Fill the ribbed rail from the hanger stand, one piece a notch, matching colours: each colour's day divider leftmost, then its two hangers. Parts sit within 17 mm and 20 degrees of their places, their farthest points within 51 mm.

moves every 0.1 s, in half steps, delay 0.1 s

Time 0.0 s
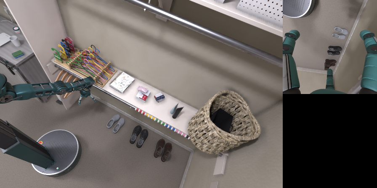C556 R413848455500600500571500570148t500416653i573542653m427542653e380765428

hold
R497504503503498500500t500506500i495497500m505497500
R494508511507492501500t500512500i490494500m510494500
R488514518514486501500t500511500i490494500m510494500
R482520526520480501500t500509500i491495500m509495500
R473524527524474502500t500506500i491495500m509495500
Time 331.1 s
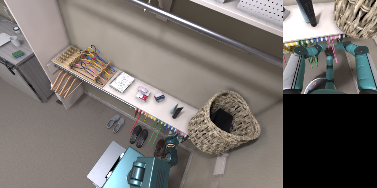C556 R605785348552563557548534419033t500480652i523514652m477513653e549807278

B459500498
B456500497
B453500497
B449500497
B445500497
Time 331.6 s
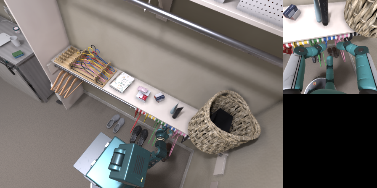C556 R586785360553563557547534419033t500480652i523514652m477513653e531807289

B443500497
B440500496
B438500496
B434500496
B432500496
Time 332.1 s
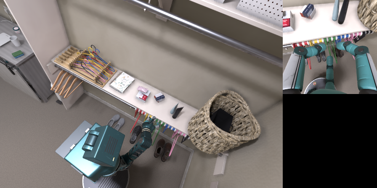C556 R562785375553563556546534418033t500480652i523514652m477513653e506807305

B430501496
B428501496
B427500497
B425500498
B424500496
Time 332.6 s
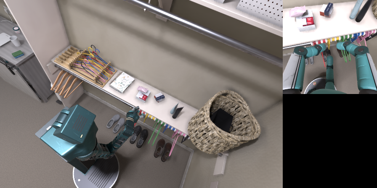C556 R536785391554563556545534417033t500480652i523514652m477513653e476807324

B423501495
B422501496
B421500497
B420500498
B419500496
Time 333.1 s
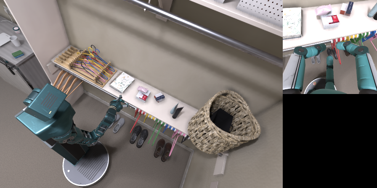C556 R501785414555563555544534417033t500480652i523514652m477513653e443807346

B420501494
B420501495
B420500496
B421500498
B421500496
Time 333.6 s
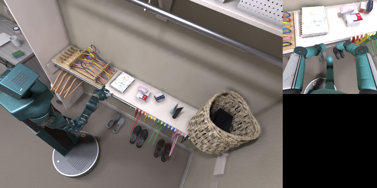C556 R468785437556563554542534416033t500480652i523514652m477513653e409807369

B423501495
B423500496
B425500497
B426500497
B428501495
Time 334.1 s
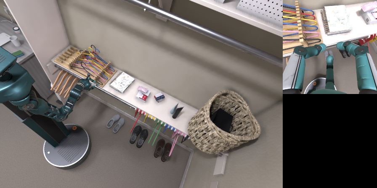C556 R436785459557563553541534416033t500480652i523514652m477513653e376807392

B430501495
B433500497
B434500498
B437500497
B439500496
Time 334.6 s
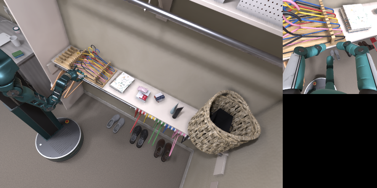C556 R408785479557563552540534415033t500480652i523514652m477513653e347807413

B443500497
B446500497
B449500497
B452500497
B456500497
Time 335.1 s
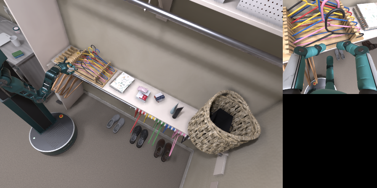C556 R387785494558563552539534415033t500480652i523514652m477513653e324807431

B459500497
B462500498
B466500498
B471500499
R501500498 B474500499
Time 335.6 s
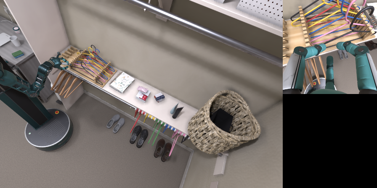C556 R369785508558563551539534414033t500480652i523514652m477513653e308807443

B478500499
B482500499
B486500499
B490500499
B494500500
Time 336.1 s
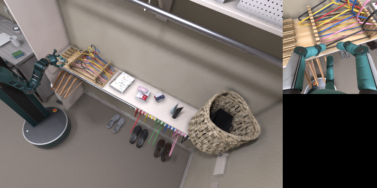C556 R361785514559563551538534414033t500480652i523514652m477513653e299807449

hold
hold
hold
hold
hold
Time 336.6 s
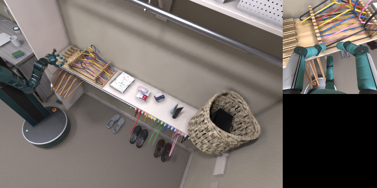C556 R360785514558563551538534414033t500480652i523514652m477513653e298807450

R507496516499504504500
R519494533498508509500
R535488559499514514500
R543486578498518519500
R547484594497522523500
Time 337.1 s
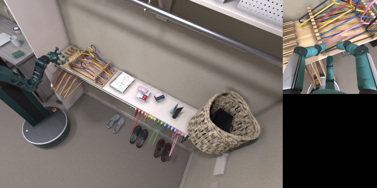C556 R364784521557567547531536412033t500480652i523514652m477513653e303804456

R549488601496526525500
R549492601497528523500
R551496600495528522500
R550498594495530519500
R549500589493532518500
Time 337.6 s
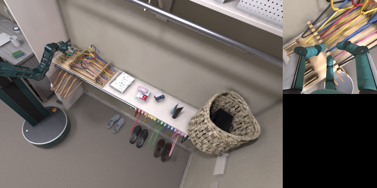C556 R376782545551580532503536407033t500480652i523514652m477513653e315789478

R547500579495534516500
R544500569495534516500
R543506552497532513500
R539512534498526509500
R530524514499516504500
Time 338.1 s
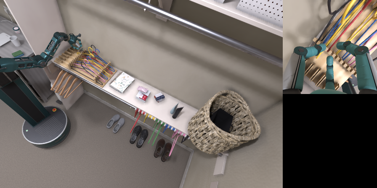C556 R388783564544589513471528409033t500480652i523514652m477513653e321768495

R520530501
R509522495
hold
hold
R500500500
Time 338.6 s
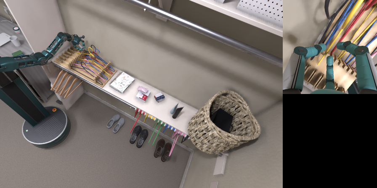C556 R393788566543590510464527411033t500480652i523514652m477513653e322765497

Rt500502500i497498500m503498500
hold
hold
hold
hold
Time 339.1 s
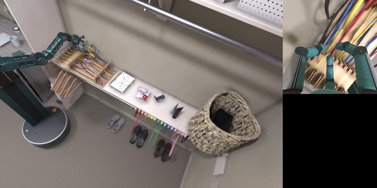C556 R393788566543590510464527411027t500482652i521512652m480512653e322765496

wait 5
R507516495
R513532490503500500500
R520548485
R523552488
R519550492
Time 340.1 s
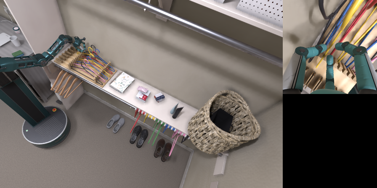C556 R394792565543589511464528411027t500482652i520512652m480512653e323767494

R517540495
R513528500
R509516505
R506506505501500498500
hold
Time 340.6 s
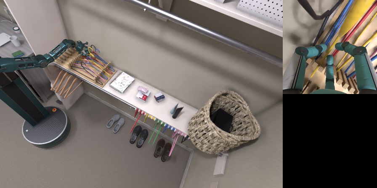C556 R399803564543589511464528411027t500482652i520512652m480512653e324767493

R500500500
Rm500500499
hold
R499500502m501500499
R499500504
hold
Rm502499500
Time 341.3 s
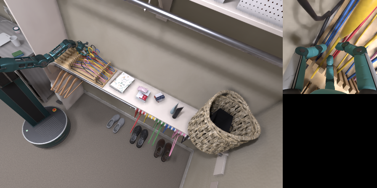C556 R399803564544589511464529411027t500482652i521512652m479512652e324767493

R499498502m502499501
hold
R499498502500502500500i499499500
Rm502499500
Ri498499500m502499499
Rt500505501m502499498
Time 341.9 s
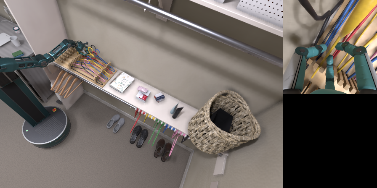C556 R399803564544589511464529411027t500482652i521512653m480512653e324767493

Rt500506501m500500499
Rt500507500m499501499
Rt500509498i499499499m499501499
Ri500500499
Rt500506497i500500498
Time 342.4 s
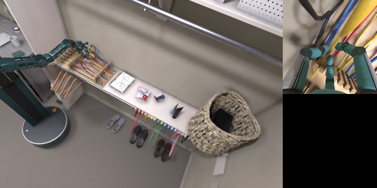C556 R399803564544589511464529411021t500490652i520511653m479512652e324767493

Rt500509496i501501499m501499500
hold
hold
Rt500504498i499499502m502499501
Rt500506497i496498501m503498501
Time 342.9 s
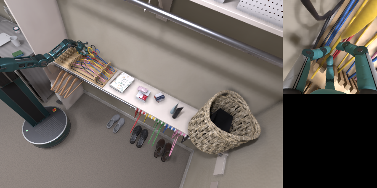C556 R399803564544589511464529411021t500493652i521512652m478512652e324767494

Rt500507496m504497501
Rt500508495i495497500m505497499
Rt500499499i496497499m506497498
Rt500495499i496498498m504498498
R500500500t500495499i500500498m502499498
Rt500493501i503502499m500500499
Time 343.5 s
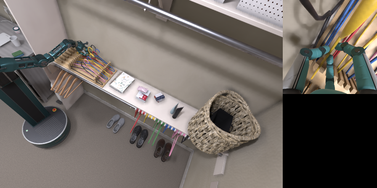C556 R399803564544589511464528411019t500490651i518511653m481511653e324767494

Rt500496502i504502499m498501499
Rt500499502m497502499
Rt500502501i501500500m497502499
R500500500i499499501
Rm500500501
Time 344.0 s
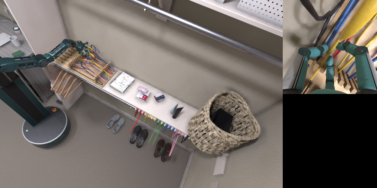C556 R399803564544589511464529411027t500486653i522513652m477513652e324767494

Rm502499501
hold
Rm503498500
Rm504498500
Rm505497499
Rm506497498
hold
R500498500m503498498
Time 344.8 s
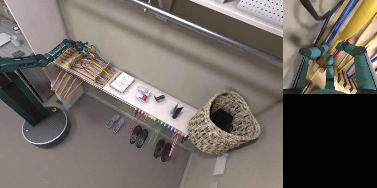C556 R399803564544589511464529411023t500487653i521512653m480511653e324767494

Rm501500498
Rm498501499
Rm496502500
Rm494503502
Rm495503503
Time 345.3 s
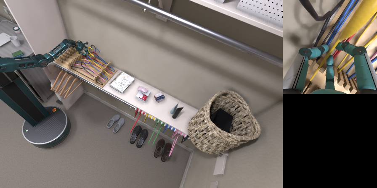C556 R399803564544589511464529411023t500487653i521512653m480511651e324767494

Rm498501502
Rm502499500
Rt500508497m504498499
Ri499500499
Rt500507498
Rt500506499m502499499
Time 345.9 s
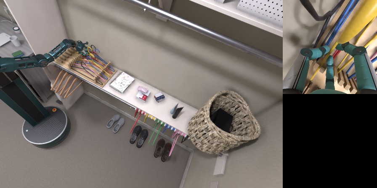C556 R399803564544589511464529411021t500492651i521512653m478513653e324767494

Rt500507498m504498498
Rt500508497
Rt500508496i498499500m505497497
Rm505497498
Rt500506496
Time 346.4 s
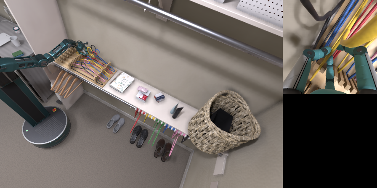C556 R399803564544589511464529411018t500496651i521512652m480512652e324767494

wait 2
Rt500499500i496498501m504498501
Rt500498500
Rt500497500
Rt500498500m503498500
hold
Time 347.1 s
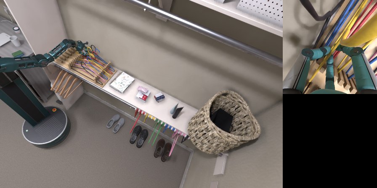C556 R399803564544589511464529411014t500493651i517510654m483510653e324767494

Rt500502500i499499500m502499500
Rm502499500
Rt500503499m502499500
Rt500505498m503498500
Rt500505498
Rt500505499
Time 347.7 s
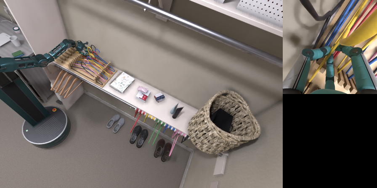C556 R399803564544589511464529411011t500494651i516509654m485509654e324767494

Ri498499500m503498500
R498498499t500503499
R498486499t500501499i497498500
R498472499
R497456500500500497500
R493448502498500496500t500500499m502499500
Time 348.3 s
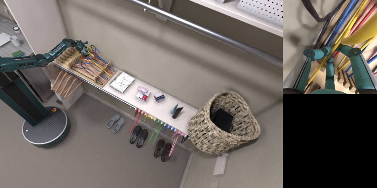C556 R399800564544589511464529411007t500496651i514508654m487507654e324766494

R485438506493500492500t500499499
R478430508492500488500t500498499
R472424509492500488500
R469424506490500490500t500501500i498499500
R466418504492502491500
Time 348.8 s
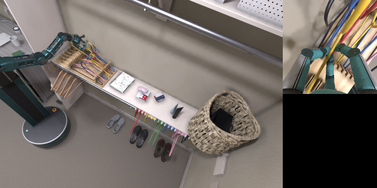C556 R395784565551586507466527410006t500494650i513508654m489506654e322764497

R465416502493502492500i497499500
R462416503492502494500
R460414501492502494500i498499500
R460414496492502494500t500501500i498499500
R462414490492502494500i497498500
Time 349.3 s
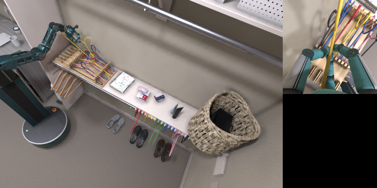C556 R387765566556583501467524409004t500495650i511506654m489506654e318757504

R465414482492502494500
R468416476493504497500t500501500
R469418472493504497500
R470422473493504497500
R475438477493502497500
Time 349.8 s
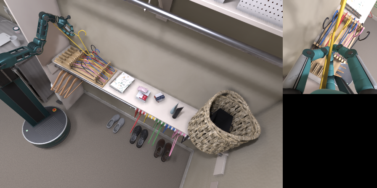C556 R378743562560580495466520408003t500495651i510506655m489506654e315747510

R483456483
R492478491t500501499
Rt500501498
hold
Rt500501498
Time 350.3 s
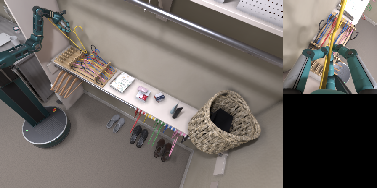C556 R374731558562578491465517408003t500495651i510506655m489506654e314742512

hold
Rt500502500
Rt500502501
hold
R496500489501504498500t500501500
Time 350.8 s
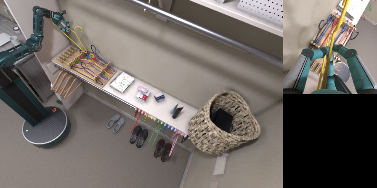C556 R374731558561578491465517408002t500495650i509505655m489506654e314742512

R487500474501508498500
R476500453503514497500t500500499
R465498431505518497500
R459504413505524497500
R458510405503526497500
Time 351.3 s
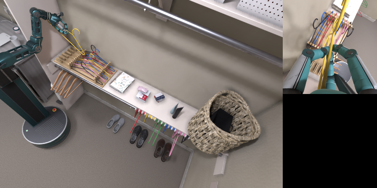C556 R370731549562577488458520412003t500495651i510506655m489506654e312748511

R462518400501528498500
R463524399501528498500
R474534405498524499500
R489546412496516499500
R511562422491506498500
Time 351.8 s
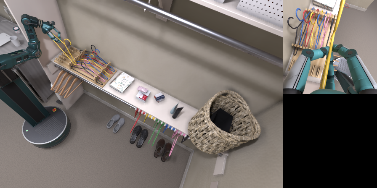C556 R360736524560577477440524424003t500495650i509505655m489506654e308760508

R531578433490496497500
R542584439487490497500
R542584439487486497500
R539582436488484498500
R534580432490484500500
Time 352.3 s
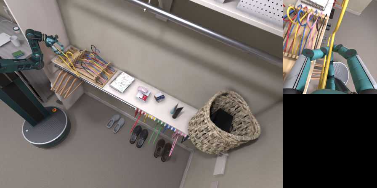C556 R367755506563573472444518419003t500495650i509505655m489506654e311780492

R532578428490484500500
R532578425491484498500
R530578424493482499500
R525576420493482499500
R521574417494482498500
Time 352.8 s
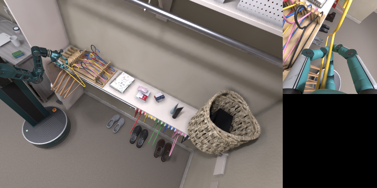C556 R375774490567570475455512412003t500495650i509505655m489506654e309798468

R516572416497480497500
R509570412497478497500
R503568410498478499500
R493562413498478499500
R484554415500478497500
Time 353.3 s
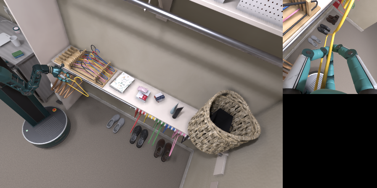C556 R380794466572568486474509404003t500495650i509505655m489506654e295809444

R478538428502480494500
R479524450503484493500
R487512472
R495504491501496498500
hold
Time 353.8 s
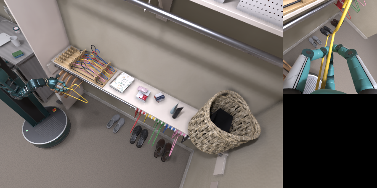C556 R376803450576565499489511401003t500495650i509505655m489506654e280811437

R502502501
hold
hold
hold
R500502500
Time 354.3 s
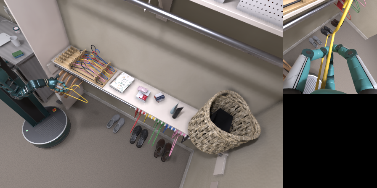C556 R376804450576565500489512401003t500495650i509505655m489506654e280811437

R500510500e502510501
R500522500e503524500
R500532500e503536500
R500540500e500540500
R500550500e494544501
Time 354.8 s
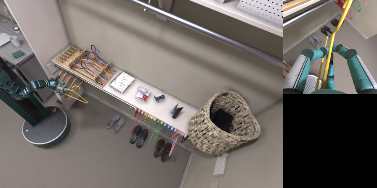C556 R376807450576565500489512401003t500495650i509505655m489506654e280815437

R500554500e492544501
R500548500e494544501
R500544500e500542500
R500542500e500544500
R500544500e500544500
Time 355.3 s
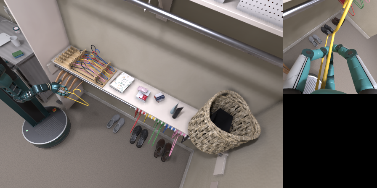C556 R376819450576565500489512401003t500495650i509505655m489506654e279827437

R498540499e503544500
R498542499e503544500
R500544500e500544500
R500546500e500544500
R500544500e500544500
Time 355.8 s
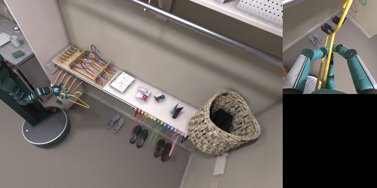C556 R376832450576565500489512401003t500495650i509505655m489506654e279838437

R500542500e500544500
R500542500e500542500
R499542502e502542501
R499542502e503544500
R500542500e503546500
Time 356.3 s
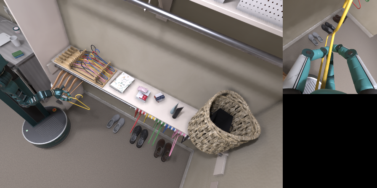C556 R376843450576565500489512401003t500495650i509505655m489506654e279849437

R500544500e500544500
R500542500e500544500
R500536500e506544499
R500524500e511538499
R500512500e508520499
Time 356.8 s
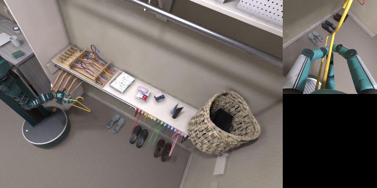C556 R376854450576565500489512401003t500495650i509505655m489506654e280861437

R500504500
hold
hold
hold
hold
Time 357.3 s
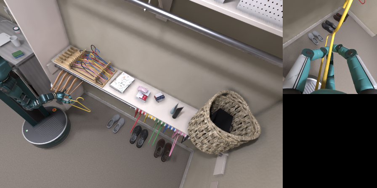C556 R376856450576565500489512401003t500495650i509505655m489506654e281863437

B501500500
B502500500
B504500500
B505500500
B507500500
B508500501
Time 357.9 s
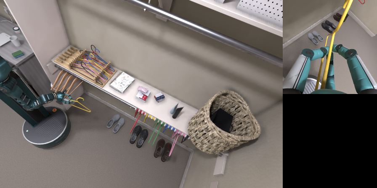C556 R377856449576565500489512401003t500495650i509505655m489506654e282863436

B509500501
B510500501
B511500500
B511500500
B511500500
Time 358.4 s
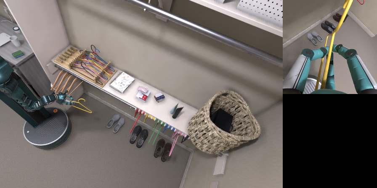C556 R381856447576565500490512401003t500495650i509505655m489506654e285863433

B510500501
B510500501
B510500501
B510500500
B508500500
